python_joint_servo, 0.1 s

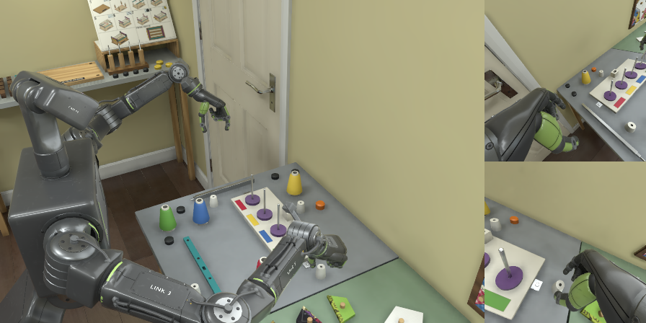R joints 73 36 -77 78 65 -52 43, 628 -128 59, -4 27 -96, 99 13 0, 23, tips 15 20 124, 15 73 125, 6 44 74, -10 40 66, -22 39 60. L joints 37 71 -10 90 90 -81 4, 479 434 196, -5 -31 -95, -99 14 0, 40, tips 15 -9 124, 15 -85 125, 6 -44 74, -10 -40 66, -22 -39 60. Torso joints 365. Base. Camera 196 -945 978, 22 81 -55, 96 -28 -3
right.servo_j([1.276, 0.623, -1.346, 1.369, 1.131, -0.900, 0.752])
right.gripper.move(0.023)
right.move_thumb(0.015, 0.020, 0.124)
right.move_index(0.015, 0.073, 0.125)
right.move_middle(0.006, 0.044, 0.074)
right.move_ring(-0.010, 0.040, 0.066)
right.move_little(-0.022, 0.039, 0.060)
left.servo_j([0.654, 1.236, -0.182, 1.563, 1.573, -1.407, 0.075])
left.gripper.move(0.040)
left.move_thumb(0.015, -0.009, 0.124)
left.move_index(0.015, -0.085, 0.125)
left.move_middle(0.006, -0.044, 0.074)
left.move_ring(-0.010, -0.040, 0.066)
left.move_little(-0.022, -0.039, 0.060)
torso.move(0.365)
base.move(0.000, 0.000, 0.000)

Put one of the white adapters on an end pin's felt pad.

right.servo_j([1.255, 0.619, -1.349, 1.363, 1.117, -0.881, 0.754])
right.move_index(0.015, 0.074, 0.125)
right.move_middle(0.006, 0.044, 0.075)
right.move_ring(-0.010, 0.040, 0.067)
left.move_middle(0.006, -0.044, 0.075)
left.move_little(-0.021, -0.040, 0.059)
